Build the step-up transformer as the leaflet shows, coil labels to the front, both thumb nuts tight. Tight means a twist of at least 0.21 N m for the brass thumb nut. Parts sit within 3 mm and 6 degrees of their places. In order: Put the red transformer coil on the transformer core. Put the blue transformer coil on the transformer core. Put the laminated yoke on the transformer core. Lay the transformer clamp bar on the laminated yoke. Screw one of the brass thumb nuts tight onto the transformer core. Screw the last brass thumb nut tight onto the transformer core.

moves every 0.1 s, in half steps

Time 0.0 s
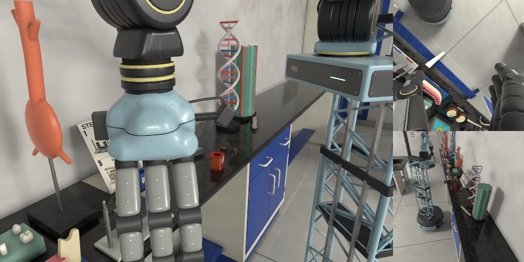C519 R487556325500600500517500402153t500408676i530590678m500590678r470590678e549407381

hold
R498500511500504500500
R497502524503510499500
R494504548503518499500
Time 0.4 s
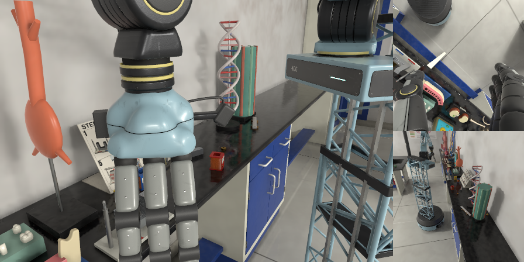C519 R486556328500600501513501401153t500408676i530590678m500590678r470590678e549406381

R493506571503526499500
R490506595504536500500
R487506615507546500500
R487508624510550499500e504484517
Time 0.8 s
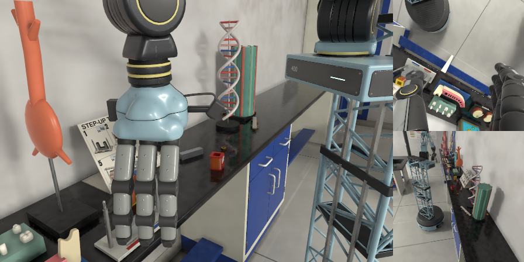C519 R484558348501600504485504401153t500408676i530590678m500590678r470590678e549403386

R485510627509550501500e500488514
R485510627509550501500e498490515
R485508630511550502500
R484510631511552502500
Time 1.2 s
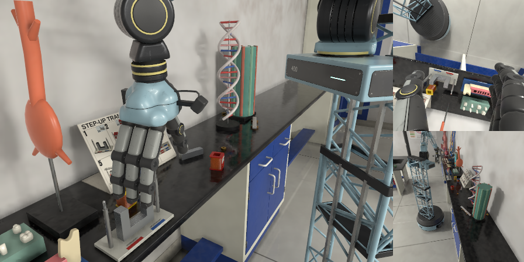C519 R481560374503599510452510413153t500408676i530590678m500590678r470590678e548400390

R485510630511550505500
R485510630511550505500
R486508628511550505500e487506506
R486510628510550506500e482510506
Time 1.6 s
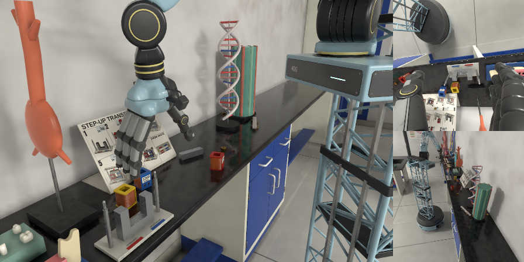C519 R478561401504599515423513437153t500408676i530590678m500590678r470590678e545400393

R486510628510550506500e478512505
R486510628512550507500
R485510630512550507500
R485510630511548509500
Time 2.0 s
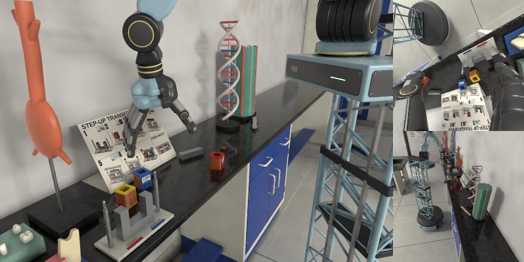C519 R475564427505598520406512469153t500408676i530590678m500590678r470590678e539403395

R485510630511548509500
R486510628513548510500
R485510627513548510500e459534505
R486508616511544512500
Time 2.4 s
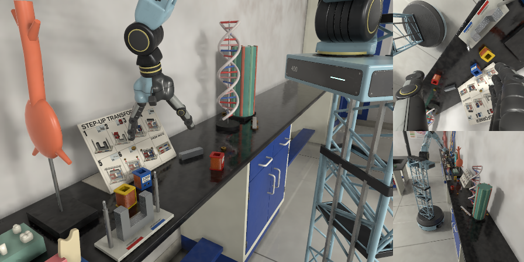C519 R472566453507596526400506503153t500408676i530590678m500590678r470590678e531408398

R489506601510540511500
R491504579507530507500
R494504555506520506500
R495504530505510503500
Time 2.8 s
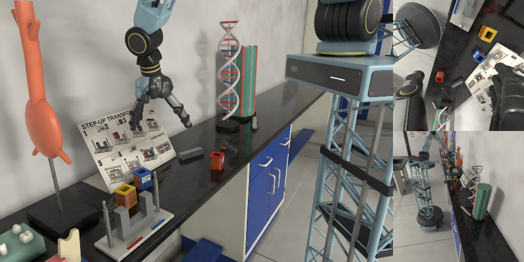C519 R470567468507596529403500523153t500408676i530590678m500590678r470590678e524412401

R500502512503504502500
hold
hold
R502500501
R510508511497500501500t500503500i500496500m500496500r500496500
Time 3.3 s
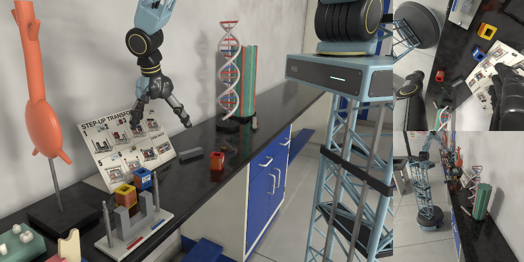C519 R470567469507595529403500524153t500408676i530590678m500590678r470590678e524413401

R522516525t500507500i500493500m500493500r500493500
R538530549494502501500t500510500i500490500m500490500r500490500
R550542567492502502500t500510500i500490500m500490500r500490500e466490580
R562550579489502503500t500509499i500490499m500490499r500490499e458496594
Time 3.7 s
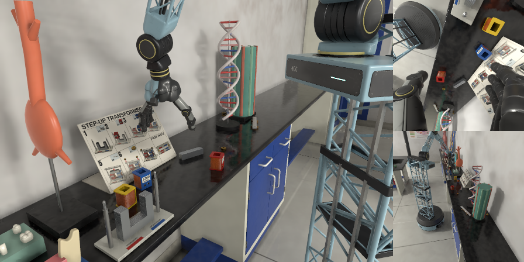C519 R477573477506596526403500525139t500418677i530579679m500579679r470579679e519412411

R568554584488502504500t500508499i500490499m500490499r500490499e456504597
R565550581490502505500t500507500i500490500m500490500r500490500e458508601
R558546574491502504500t500506500i500490500m500490500r500490500e463508604
R552542568492502502500t500507500i500489500m500489500r500489500e469506610
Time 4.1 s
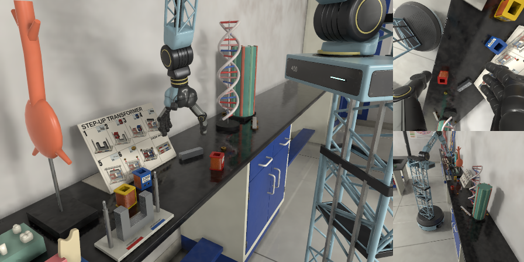C519 R489583493504598519403499526117t500426676i530567678m500567678r470567678e511413431

R550540564492502502500t500508500i500489500m500489500r500489500e475508616
R549538561492502502500t500509499i500489500m500489500r500489500e481508618
R547538560492502502500t500509499i500495500m500495500r500495500e486512621
R549540561492502502500t500509500i500496500m500496500r500496500e488518617
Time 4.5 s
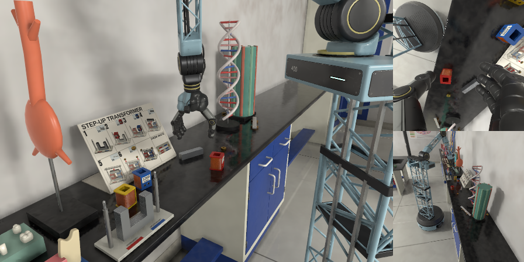C519 R499591505504599514404500527096t500436676i530554678m500554678r470554678e506415454

R551540562491502504500t500510500e485530596
R553542566491502504500t500503500i500495500m500495500r500495500e480540584
R558548576491502504500t500499500i500499500m500499500r500499500e478554592
R567556586489502503500t500501500
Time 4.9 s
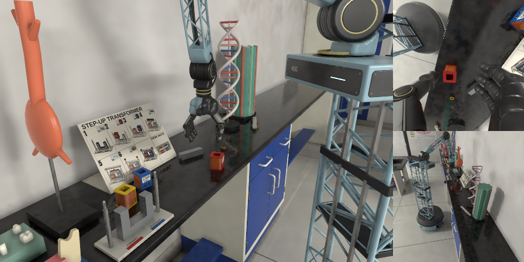C519 R510600519502600508404500529087t500441676i530551678m500551678r470551678e502423473

R567556586489502503500i500501500m500501500r500501500
R559548575491500504500t500510500i500496500m500496500r500496500
R544534554493500503500t500501500i500501500m500501500r500501500
R530522535t500502500i500500501m500500501r500500501
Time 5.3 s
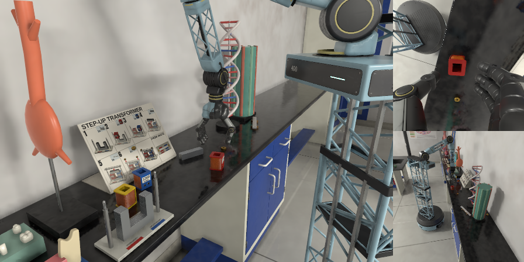C519 R522610534500600501404500530081t500446676i530550678m500550678r470550678e500436491

R514510518t500499500i500502500m500502500r500502500
hold
hold
R499500497
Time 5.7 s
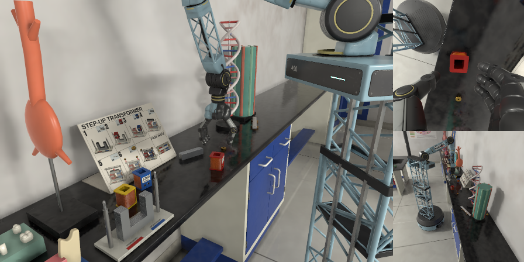C519 R524612536500600500405500530084t500445676i530552678m500552678r470552678e500437494

R499504497
R498518496500502500500
R495534492
R496556488
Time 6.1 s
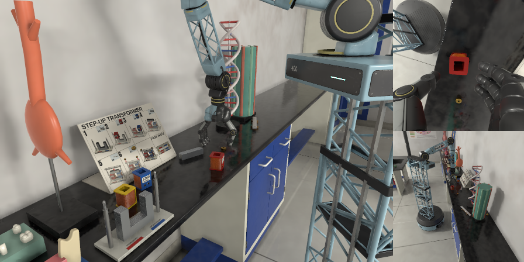C519 R523615536500600500405500531084t500445676i530552678m500552678r470552678e498441494

R495568490499502502500
R498568492
R499556497
R501546498
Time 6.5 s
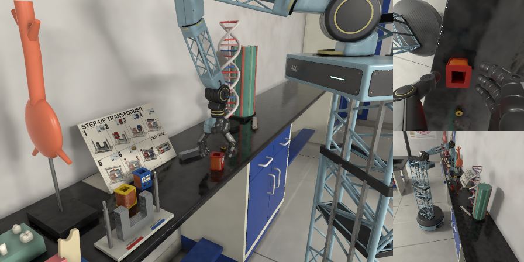C519 R523628534500600500405500532084t500445676i530552678m500552678r470552678e493454494

R500536500
R500520500
R500506500
hold
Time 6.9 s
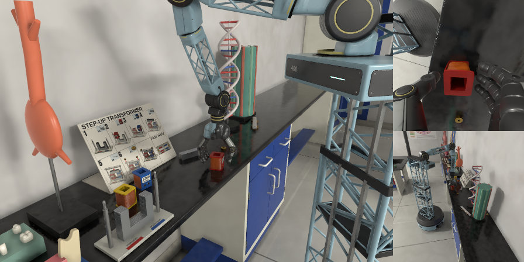C519 R522633534500600500405500531084t500445676i530552678m500552678r470552678e492460494

hold
Rt500502500i500498500m500498500r500498500
Rt500505500i500494500m500494500r500494500
Rt500509500i500491500m500491500r500491500
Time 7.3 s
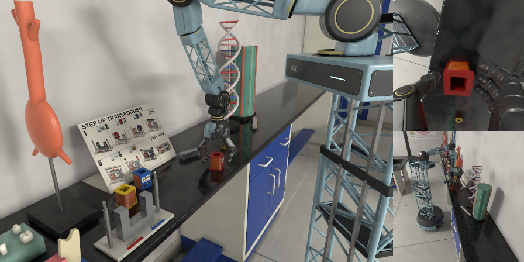C519 R522633534500600500405500531081t500447676i530550678m500550678r470550678e492460494

Rt500511500i500489500m500489500r500489500
Rt500512500i500489500m500489500r500489500
Rt500512500i500488500m500488500r500488500
Rt500501500i500499500m500499500r500499500
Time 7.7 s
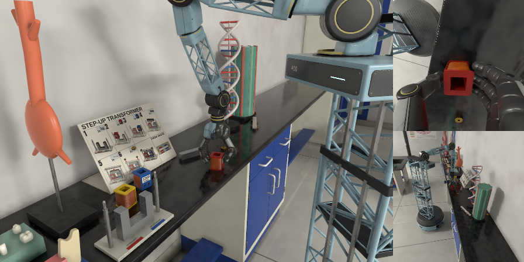C519 R522633534499600500405500531056t500459676i530538678m500538678r470538678e492460494

Rt500508498i500497499m500496499r500497499
Rt500517496i500492498m500492498r500492498
Rt500525493i500487497m500487497r500487497
R500496500
R500488500t500524493i500486497m500486497r500486497
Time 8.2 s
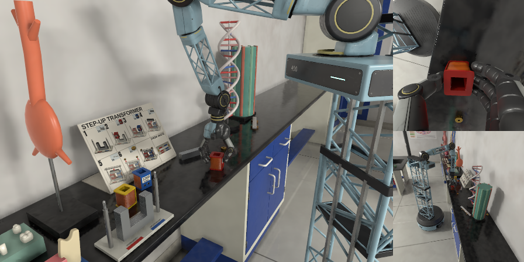C519 R522633534499600500405500531053t500461675i530537678m500537678r470537678e492460494

R500474500
R500460500e513456501
R501450498e518446502
R500454500e516452501
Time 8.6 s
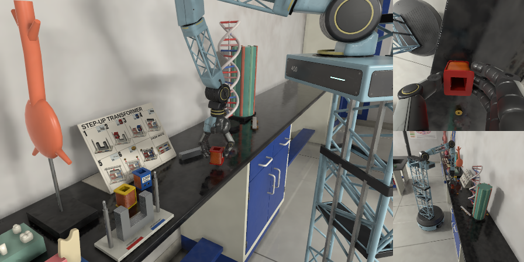C519 R522625534499600500405499532052t500461675i530536678m500537678r470536678e494452494

R500464500e513464498
R500482500e508480503
hold
hold
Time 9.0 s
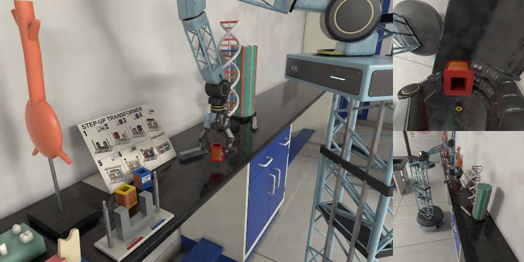C519 R522622534499600500405499532052t500461675i530536678m500537678r470536678e496447494

hold
R497482493
R491464485500502500500
R475448461500504500500
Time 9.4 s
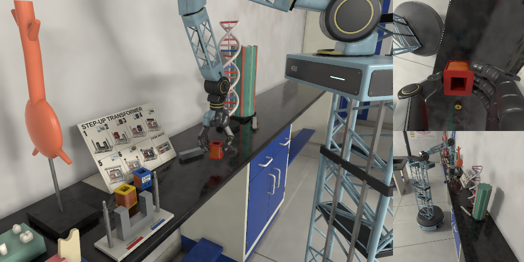C519 R521618532499600500405499532052t500461675i530536678m500537678r470536678e496444493

R460440435501506498500
R443438413500508500500
R436442402500508500500
R432448397498508499500
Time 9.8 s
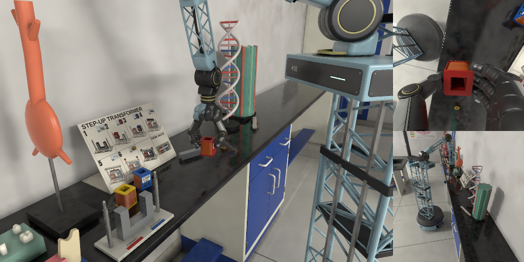C519 R510606514499600501407499537052t500461675i530536678m500537678r470536678e500429480

R432452397498508499500
R433458399500510500500
R436464402500508500500
R437468404500508500500
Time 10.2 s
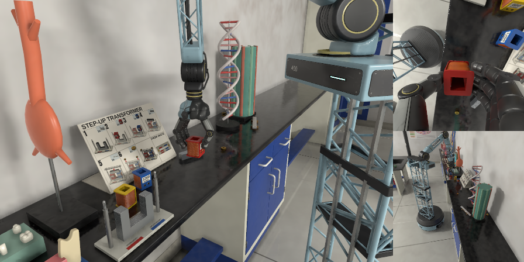C519 R496598494500600501410500543052t500461675i530536678m500537678r470536678e504418464

R439470405498508499500e513478411
R437472404497508501500e518478429
R432472401499508502500e519480432
R431476396500508500500e517488423
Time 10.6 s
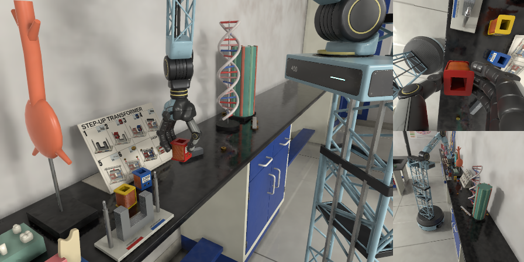C519 R483592475500600500412500548052t500461675i530536678m500537678r470536678e507414447

R428478389500508500500e516492425
R427482391500508500500e513502423
R426484395499508502500e511510410
R427490393499508502500e510522400
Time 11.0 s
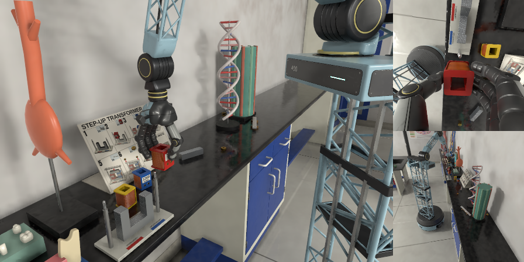C519 R469589453500600500415500552052t500461675i530536678m500537678r470536678e510414429

R427496391499506502500e510532400
R425504390499506502500
R424512391499506502500
R428522396
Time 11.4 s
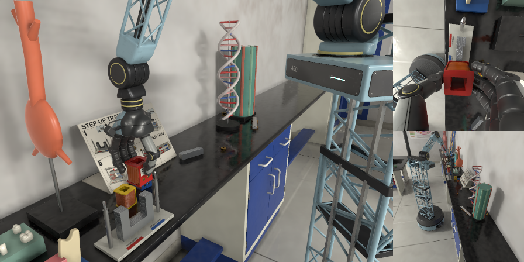C519 R453591430500600500417500556052t500461675i530536678m500537678r470536678e511422410

R436536406500504500500
R447544427
R465544454499502502500
R482536479
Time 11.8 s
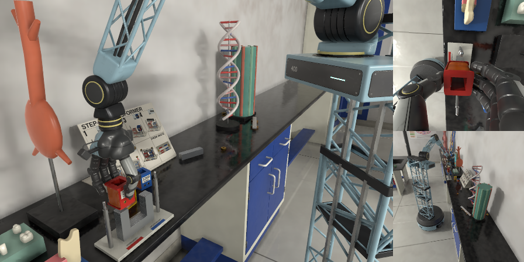C519 R444600416500600500418500558052t500461675i530536678m500537678r470536678e509436398

R496520495
hold
hold
hold
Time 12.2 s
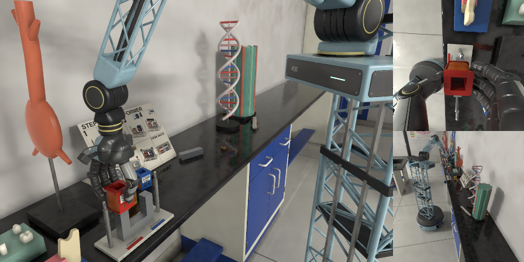C519 R444601416500600499418500558052t500461675i530536678m500537678r470536678e508438399

hold
R499506506499502502500
R496516510
R497520508
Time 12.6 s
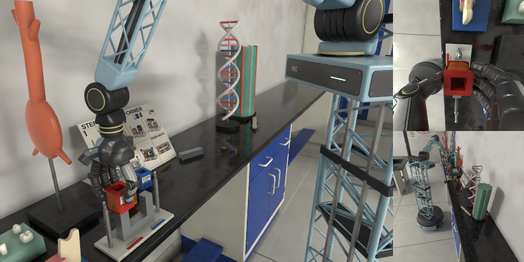C519 R443604417499600499419500558052t500461675i530536678m500537678r470536678e507438400

R499520502
R502520501
R502524501
R499534502e488528500
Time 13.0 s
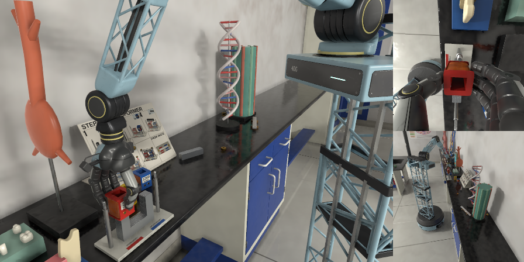C519 R443609417499600499419500558052t500461675i530536678m500537678r470536678e505442401

R499546502e484538499
R500552500e482542503
R500550500e481542504
R502544501e483538504
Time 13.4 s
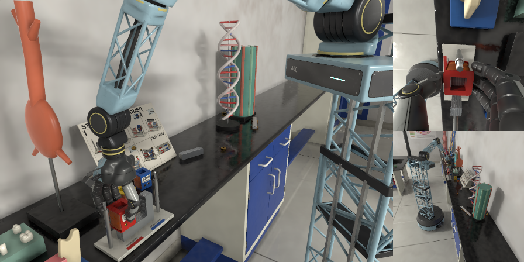C519 R443619417499600499419500558052t500461675i530536678m500536678r470536678e502450401

R502534501499500502500
R502518501
hold
hold
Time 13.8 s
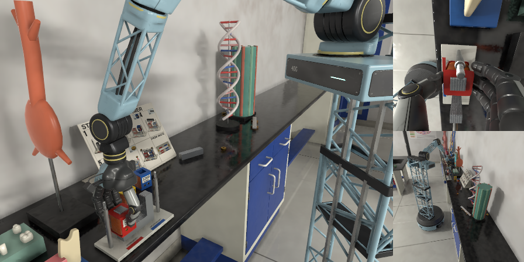C519 R443622417498600499419499558052t500461675i530536678m500536678r470536677e500453401

hold
R502504501t500512497i500493499m500493499r500493499
Rt500499500i500499500m500499500r500499500
Ri500501500m500501500r500501500
R502504501
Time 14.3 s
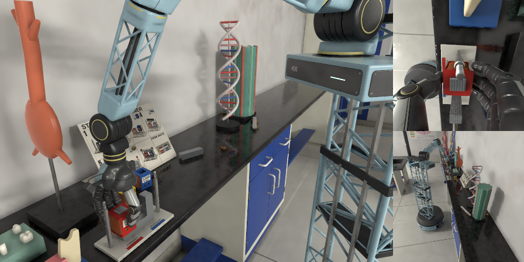C519 R443623417498600499419499558056t500459676i530537678m500537678r470537677e500453401

Rt500501500i500501500m500501500r500501500
Rt500499500i500501500m500501500r500501500
Rt500496500i500506500m500506500r500506500
Rt500491500i500510500m500509500r500510500
